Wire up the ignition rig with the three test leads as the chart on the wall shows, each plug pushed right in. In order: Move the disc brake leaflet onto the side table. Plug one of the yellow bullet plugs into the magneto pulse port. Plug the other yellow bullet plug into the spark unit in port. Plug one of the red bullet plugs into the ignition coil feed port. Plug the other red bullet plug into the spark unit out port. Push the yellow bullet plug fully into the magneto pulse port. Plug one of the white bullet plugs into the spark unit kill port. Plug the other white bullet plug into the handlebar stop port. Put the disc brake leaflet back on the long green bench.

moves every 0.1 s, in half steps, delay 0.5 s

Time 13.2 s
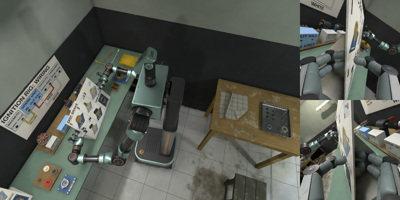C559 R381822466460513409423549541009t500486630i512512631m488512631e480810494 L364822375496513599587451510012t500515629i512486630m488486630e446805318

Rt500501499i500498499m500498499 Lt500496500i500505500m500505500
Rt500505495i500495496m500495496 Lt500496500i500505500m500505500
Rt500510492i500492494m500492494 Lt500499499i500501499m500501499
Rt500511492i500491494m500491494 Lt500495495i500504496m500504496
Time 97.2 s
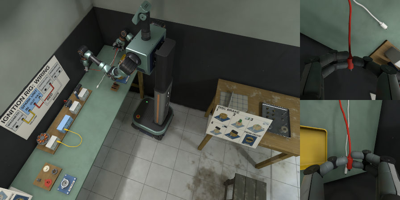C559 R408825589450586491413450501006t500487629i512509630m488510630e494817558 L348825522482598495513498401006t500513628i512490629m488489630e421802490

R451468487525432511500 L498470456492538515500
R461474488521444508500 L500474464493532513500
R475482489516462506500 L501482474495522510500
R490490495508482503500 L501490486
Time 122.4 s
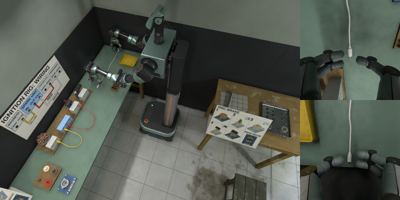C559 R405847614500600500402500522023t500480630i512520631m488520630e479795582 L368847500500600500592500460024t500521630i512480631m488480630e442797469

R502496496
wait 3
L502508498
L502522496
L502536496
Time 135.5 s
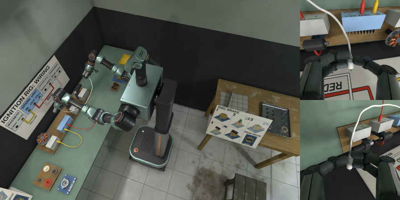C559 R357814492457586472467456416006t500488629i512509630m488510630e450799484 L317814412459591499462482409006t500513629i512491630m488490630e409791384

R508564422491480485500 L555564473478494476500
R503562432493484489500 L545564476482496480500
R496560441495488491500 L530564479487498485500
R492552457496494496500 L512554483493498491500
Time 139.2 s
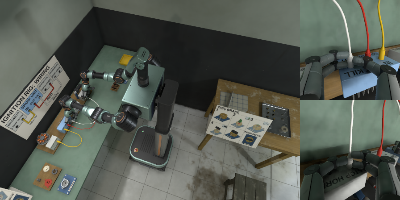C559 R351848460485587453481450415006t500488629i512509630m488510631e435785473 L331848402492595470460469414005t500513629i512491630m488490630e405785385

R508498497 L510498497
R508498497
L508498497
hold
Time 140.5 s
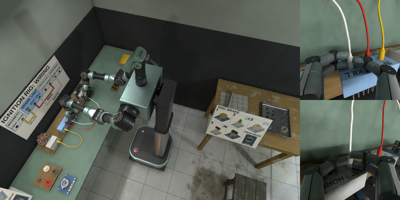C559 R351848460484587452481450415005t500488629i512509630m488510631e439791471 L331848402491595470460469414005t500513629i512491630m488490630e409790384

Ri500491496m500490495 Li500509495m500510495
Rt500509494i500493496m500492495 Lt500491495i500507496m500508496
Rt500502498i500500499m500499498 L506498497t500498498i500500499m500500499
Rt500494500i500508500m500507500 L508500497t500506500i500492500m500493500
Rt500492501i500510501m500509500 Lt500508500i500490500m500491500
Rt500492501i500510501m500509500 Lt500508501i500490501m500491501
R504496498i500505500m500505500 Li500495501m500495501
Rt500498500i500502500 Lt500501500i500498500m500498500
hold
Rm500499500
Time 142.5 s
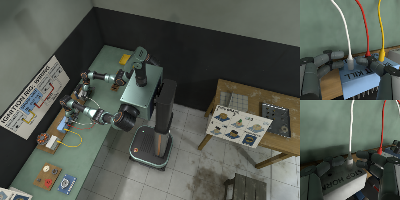C559 R352847459484587452482450415023t500480629i512520631m488519630e439792471 L332847401491595470460469414023t500521629i512480630m488480631e410791384

R542456538477524472500 L529452493528462503500
R548458541471530467500 L535458487539456512500
R550458539468534463500 L538458484549456517500
R554460542466536460500 L538460484555456516500
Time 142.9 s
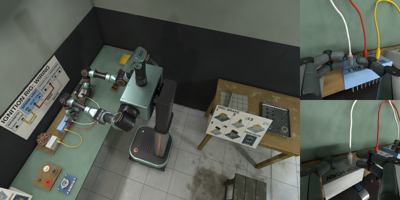C559 R356839464486585450476448418023t500480629i512520631m488519630e442794473 L335838403497596472464473411023t500521629i512480630m488480631e409790385

R556458546464538458500 L536460482558458504500
R558458546462540458500 L536458484558462488500
R558458546462540456500 L536458484553466469500
R558460544462538458500 L534458483549468453500
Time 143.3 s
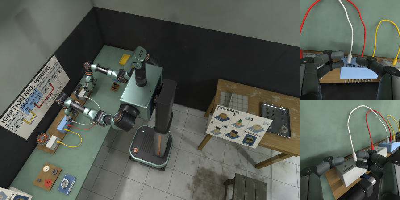C559 R365830472492577436448443437023t500480629i512520631m488519630e445795483 L341830402495600497493496400023t500520629i512480630m488480631e414799377

R558460544462538458500 L532460483544466438500
R560460546462540458500 L532460483542464424500
R558460544462540458500 L530460485535462413500
R554462540466536460500 L527462487525460408500
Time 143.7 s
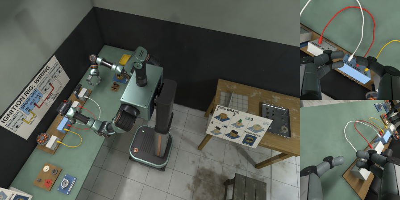C559 R377821482493560420418451471023t500480629i512520631m488519630e454797496 L349821400497594534522534409023t500520629i512480630m488480631e416806357

R551464537468534463500 L527466487518458405500
R547468535469532467500 L527470487511460407500
R553464537465534464500 L531468487511454409500
R558460542464538460500 L538462486514444421500
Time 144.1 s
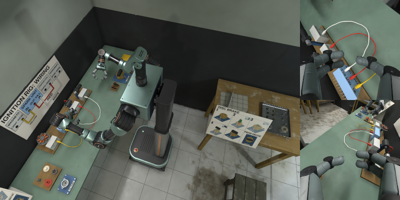C559 R389813491484541410403475506023t500480629i512520631m488519630e468800507 L357813397527574562562536430023t500520629i512480630m488480631e411801341

R564456545462540458500 L544460484519438436500
R564456541462540460500 L546458485521438450500
R553464533467534465500 L539466488518448462500
R534476524476524476500 L529476493513464473500
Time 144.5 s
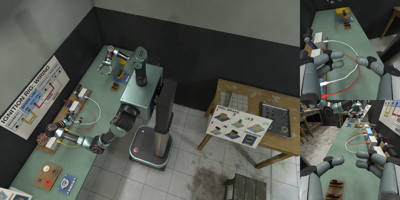C559 R398805499470526408406505532023t500480629i512520631m488519630e486799516 L362805396544541580589489456023t500520629i512480630m488480631e412800332

R515488516487512487500 L512488497508480485500
R503496506494504495500 L502496500
L500498500502498498500
hold
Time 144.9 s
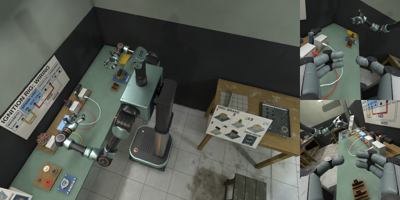C559 R409797507453516413422538549023t500480629i512520631m488519630e512787528 L369798393521519596590459488023t500520629i512480630m488480631e432800307

R506496499500500500500
hold
R502498498
R500500498 L502498498500500502500
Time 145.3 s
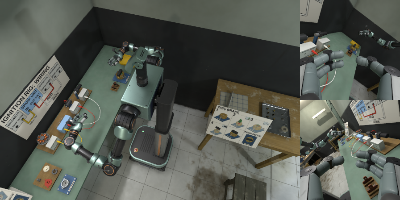C559 R412795509448513416430549551023t500480629i512520631m488519630e516782530 L371795393511514598587451497023t500520629i512480630m488480631e436797301

hold
hold
hold
B500500499
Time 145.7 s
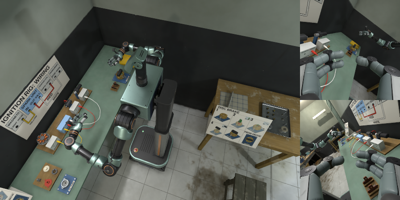C559 R412795509448513416430549551023t500480629i512520631m488519630e517782530 L372795393511513599587450497023t500520629i512480630m488480631e437797301

B496501493
B489504483
B482506471
L509496495 B475509459
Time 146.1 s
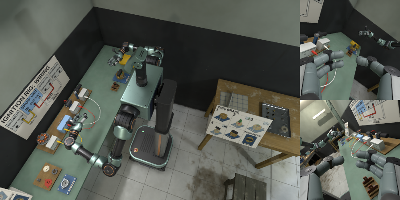C559 R412795509448513416430549551023t500480629i512520631m488519630e517782530 L372795393511513599587451497023t500520629i512480630m488480631e437796300

B469511449
B463514439
B458516431
B455518425
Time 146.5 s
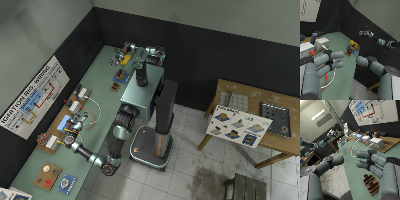C559 R422795511443513419433549555023t500480629i512520631m488519630e526782527 L375795397516513598587451492023t500520629i512480630m488480631e435796300

B454518423
B452519418
B451520418
B451520418
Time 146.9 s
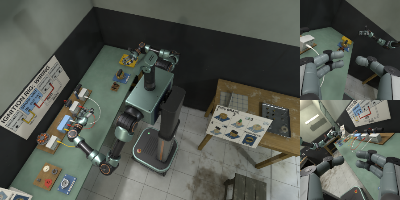C559 R451795512431513429442549565023t500480629i512520631m488519630e559782510 L387795407532513594585451479023t500520629i512480630m488480631e431796302

B453519422
B457517428
B461515434
B466513443
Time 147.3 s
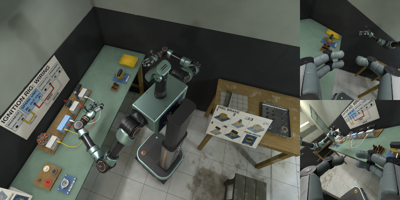C559 R494795505416513447459549577023t500480629i512520631m488519630e597782478 L407795418552513584577451460023t500520629i512480630m488480631e425797306

B470511450
B477508461
B485505474
B491503486
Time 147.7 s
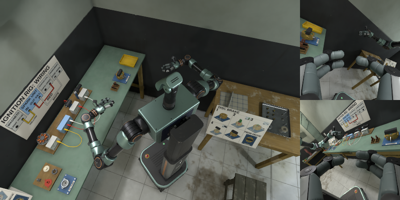C559 R533795488406513468478549584023t500480629i512520631m488519630e625782442 L429795422570513570566451443023t500520629i512480630m488480631e421797310

B496499494
B495493492
B491486484
B484479474
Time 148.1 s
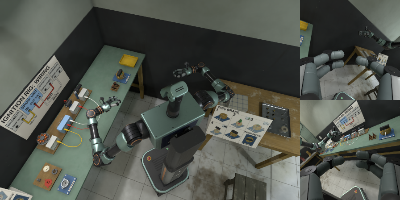C559 R549795478403513478486549586023t500480629i512520631m488519630e637782420 L439795423577513562560451436023t500520629i512480630m488480631e419797313

B478471466
B472464458
B468459450
B464455444
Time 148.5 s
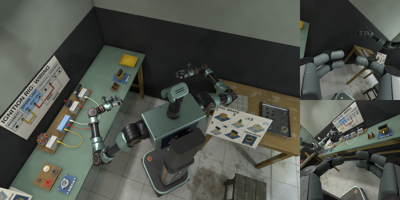C559 R554795478403513480489549586023t500480629i512520631m488519630e643782416 L442796426579513560558451435023t500520629i512480630m488480631e422797315

B461451440
B458448435
B456446432
B454443429
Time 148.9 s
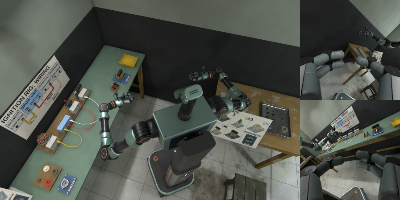C559 R589795470401513491499549587023t500480629i512520631m488519630e669782398 L471795432585513551550451429023t500520629i512480630m488480631e436796324

B454444430
B455444431
B456446433
B458448436
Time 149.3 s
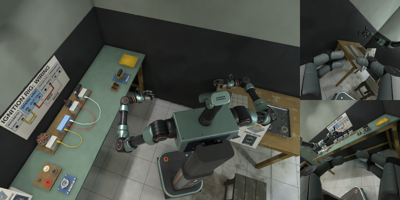C559 R638795451401513510515549586023t500480629i512520631m488519630e703782365 L515795435593513534536451421023t500520629i512480630m488480631e461796336

B460451438
B466457446
B469461451
B475467460
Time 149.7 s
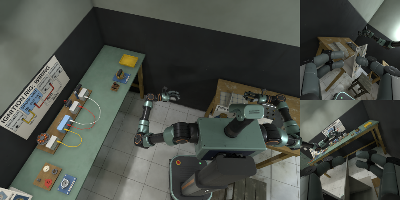C559 R687795420405513529532549581023t500480629i512520631m488519630e733782324 L564795429598514515520451415023t500520629i512480630m488480631e491796342

B480474468
B485480475
B490487484
hold
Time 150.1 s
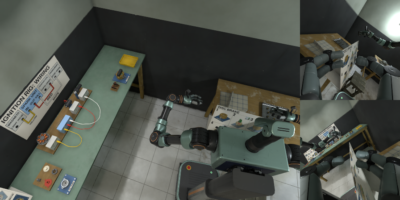C559 R722795387411513545545549575023t500480629i512520631m488519630e751782285 L602795416599514499505451413023t500520629i512480630m488480631e515797344

hold
hold
hold
hold
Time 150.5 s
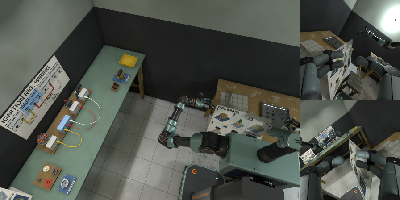C559 R735795371415513551550549571023t500480629i512520631m488519630e757782267 L618795409599514491499451413023t500520629i512480630m488480631e526797343

hold
hold
hold
hold
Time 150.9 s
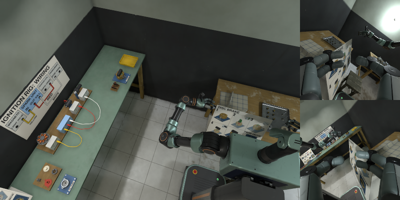C559 R735795371415513551550549571023t500480629i512520631m488519630e757782266 L618795410599513491499451413023t500520629i512480630m488480631e527797343

R496516498 L498518500
R496538496 L498540498
R497570494 L498568498
R496592496500502500500 L496592500500502500500
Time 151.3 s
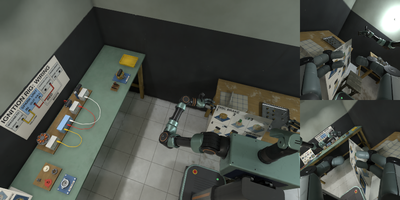C559 R735795371415513551550549571023t500480629i512520631m488519630e757782266 L618795409599513491499451413023t500520629i512480630m488480631e526797343

R494608495 L496608500
R494610495 L496610500
R495610493500502498500 L496610500
R494606495 L498606500
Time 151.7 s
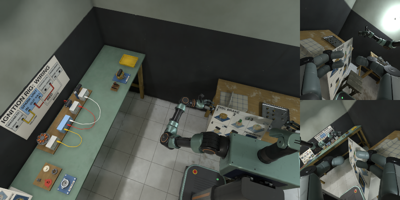C559 R735803370415513551550549571023t500480629i512520631m488519630e754787267 L618803409599513491499451413023t500520629i512480630m488480631e530800341

R486602499 L506602497500502502500
R476592504 L519592492
R463568508 L533568487
R454540513 L544540482502500500500
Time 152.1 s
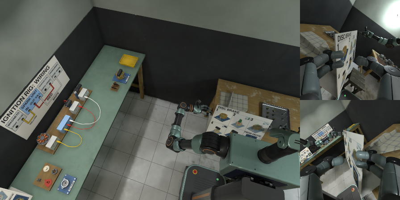C559 R734826370416512553551549571023t500480629i512520631m488519630e744799272 L617826409599512490497451413023t500520629i512480630m488480631e541808338

R450516513 L546516481
R453504511 L542504480
R463498510 L534498485
R475496508 L523498492
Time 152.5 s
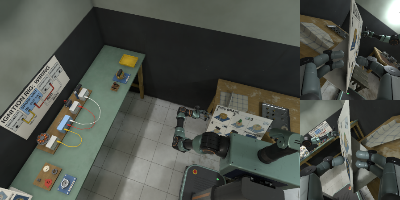C559 R729845371416512553551549570023t500480629i512520631m488519630e735807281 L621845408599513489497451413023t500520629i512480630m488480631e552813340

R487496505 L513496495
hold
L498498498
hold
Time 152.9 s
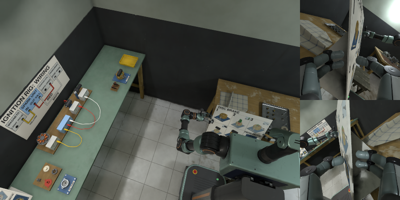C559 R719848374416513553552549570023t500480629i512520631m488519630e730810280 L630848405599513489497451413023t500520629i512480630m488480631e558815337

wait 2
L500500500
hold
L500498500
hold
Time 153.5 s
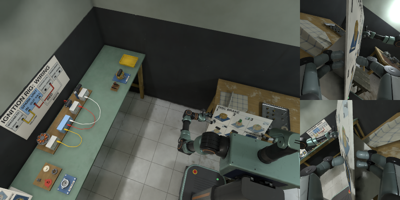C559 R718848374416513553552549570023t500480629i512520631m488519630e729810280 L632848404599513489497451413023t500520629i512480630m488480631e559816336

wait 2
Rt500505500i500495500m500495500 Lt500494500i500505500m500505500
hold
Ri500495500 Li500505500m500505500
Rt500503500i500495500m500495500 Lt500497500i500505500m500505500
Rt500503500i500495500m500495500 Li500505500m500505500
Rt500503500i500495500m500495500 Lt500498500i500505500m500505500
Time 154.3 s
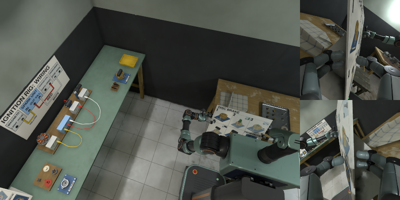C559 R719848374416513553552549570022t500480629i512519631m488518630e729810280 L632848405599513489497451413022t500520629i512481630m488481631e559816337

Rt500503500i500495500m500495500 Lt500497500i500505500m500505500
Rt500504500i500495500m500495500 Lt500496500i500505500m500505500
Rt500504500i500495500m500495500 Lt500496500i500505500m500505500
Rt500504500i500495500m500495500 Lt500496500i500505500m500505500
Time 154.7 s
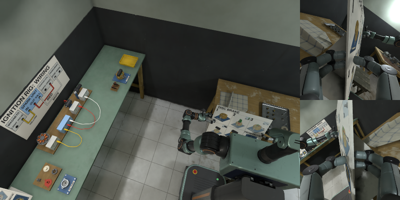C559 R719848374416513553552549570010t500485630i512513631m488512630e729810280 L632848405599513489497451413010t500514629i512487631m488487631e559816337

Rt500501499i500499499m500498499 Lt500499499i500501499m500502499
Rt500505495i500496496m500495496 Lt500495496i500504496m500505496
Rt500509493i500492494m500492494 Lt500491493i500507494m500508494
Rt500511492m500491494 Lt500490492i500508494m500509494
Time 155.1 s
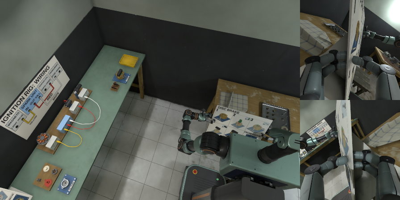C559 R719848374416513553552549570002t500489630i512508631m488508631e729810280 L632848405599513489497451413002t500511629i512492631m488492631e559816337

Ri500491495 Lt500489493i500509495
Rt500511493m500491495 L498498498m500509495
hold
hold
R498498498 L500498496
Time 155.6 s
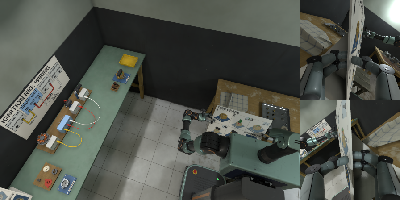C559 R718848374416513553552549570000t500490629i512507630m488507630e729810280 L632848405599513489497451413000t500510629i512493630m488493630e559816337

L500498496500500502500
R498496498 L500494496
R498492500 L500492498
R498482500 L500482498
R498468498 L500468498
R498448498 L500446496
R498426498 L498426496
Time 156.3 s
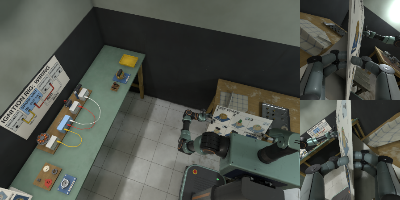C559 R718847374416513553551549570000t500490629i512507630m488507630e729810280 L632847404598513489497451413000t500510629i512493630m488493630e559816336

R498406498 L500406498
R498388498500502500500 L500390500
R498380500 L500380498
R498380500 L498380498
